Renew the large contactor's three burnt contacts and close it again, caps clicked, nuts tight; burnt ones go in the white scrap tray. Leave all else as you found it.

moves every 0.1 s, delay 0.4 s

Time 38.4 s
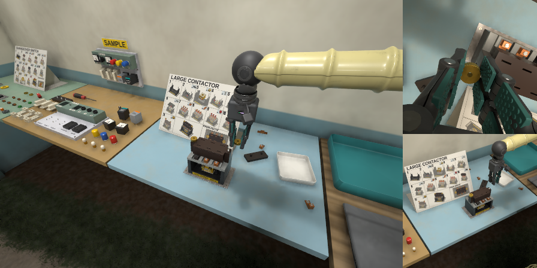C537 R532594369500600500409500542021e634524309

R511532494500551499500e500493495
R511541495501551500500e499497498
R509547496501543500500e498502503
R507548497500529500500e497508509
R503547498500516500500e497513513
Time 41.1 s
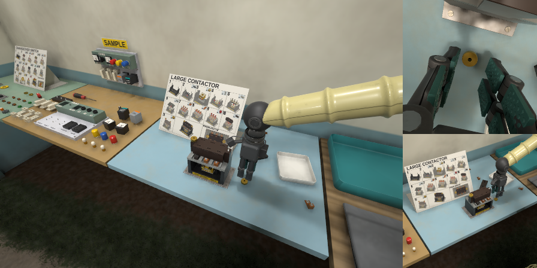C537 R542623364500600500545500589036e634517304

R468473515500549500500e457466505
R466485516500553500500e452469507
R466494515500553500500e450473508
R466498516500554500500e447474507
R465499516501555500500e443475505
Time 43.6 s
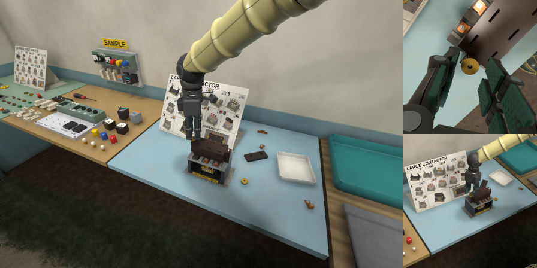C537 R493599386500600500497500400036e554478304

R500504499
R500501500
hold
hold
hold
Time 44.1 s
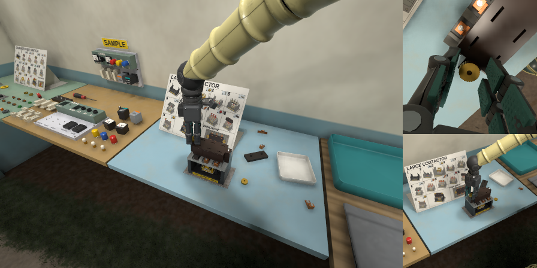C537 R493604386500600500497500400036e553480306

R500500500500494500481
R500500500500485500500e513505506
R501500500500469500500
R500500499499454500500e533516516
R500500499499447499500e537521519
R500500499499445500494
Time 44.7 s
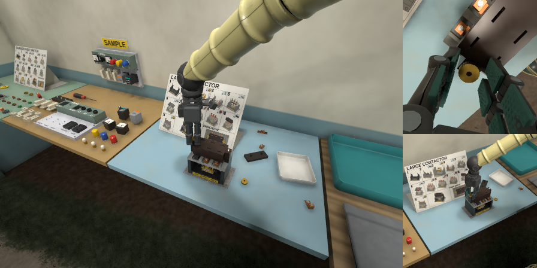C537 R493605386500600500501500400036e554480306

R500500499499445500500e534524517
R500500499499445500500
R500500499499446500500e530527516
R500500499499445500500
R500500499499445500500e525528515
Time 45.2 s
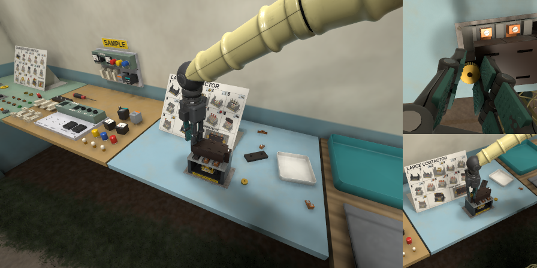C537 R493605386501600500574500433021e570489314

R500500499499445500500
R500500499498446500500e520527513
R500500499499446500500
R500500499499446500500e517527511
R500501499499446500500
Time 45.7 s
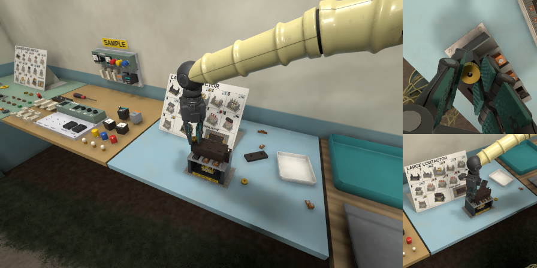C537 R493604386501600501595499532021e585503322

R500501499499446500500e513525510
R500501499499447500500
R500501499499448500500e510524508
R500501499499448500500
R500501499499449500500e506522508
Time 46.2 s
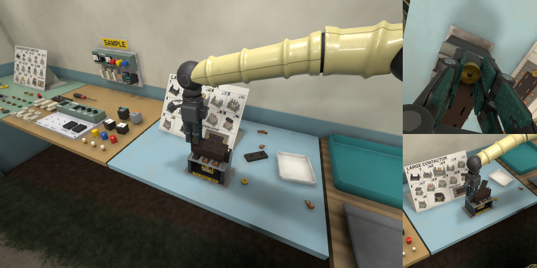C537 R493604386501600500521499598021e594516328

R500501499499449500500
R500501500498448500500e505520507
R500501500499448499500e504521507
R500501499499448500500e504520506
R500501499499448500500e504518505
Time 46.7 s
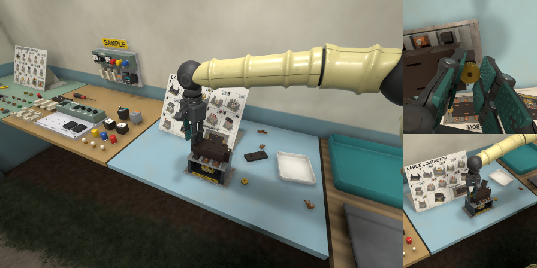C537 R493604387500600501429500570021e599528332

R500501499499453500500
R500501499499460500500e502512503
R500501499500473500500
R500501499500488500500
hold
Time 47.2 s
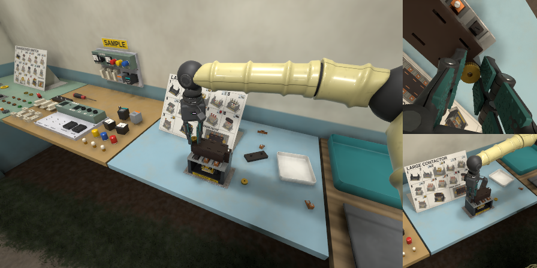C537 R493604387500600500402500479021e602538335

hold
R500500500500500500500
hold
hold
hold
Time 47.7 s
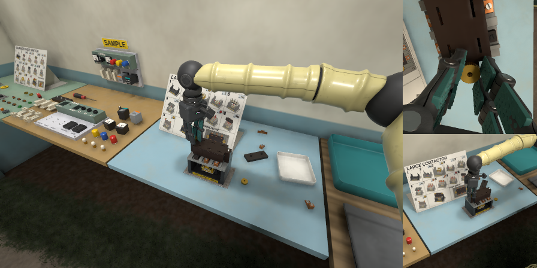C537 R494604387500600500420500440021e603541336

R500500500500500500500
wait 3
R500500500500502500513
R500500500500507500500
R500500499499515500500
R500500499500530500500e498492498
R500500500500544500500
R499500500500550500500e496485496
R499499500500551500500e496485496
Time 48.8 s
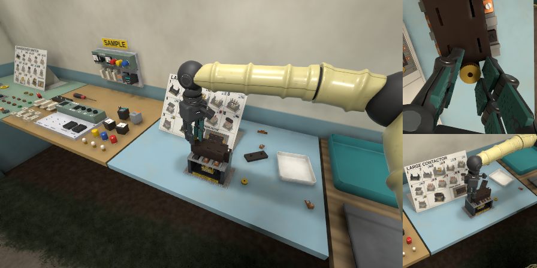C537 R494604387500600500417500444035e602540336

R500500500500551500500e496483495
R501500500501551500500e495482495
R500500499501551500500
R500500499500551500500e493482494
R500499500500552500500
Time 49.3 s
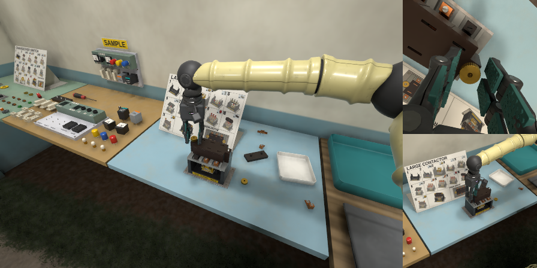C537 R493604387500600500402500519034e601534334

R500499501500552500500e492481493
R500499500501553500500e491480493
R499500500501554500500
R500499500500553500500e488477491
R500499500500553500500
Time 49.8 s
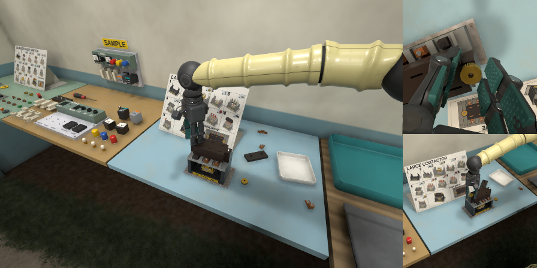C537 R494604386500600500462500593034e597523330

R500500500500554500500e485477490
R499499499501555500500
R500499499501556500500e482475488
R500499500500555500500
R500500501500556501500e477475486
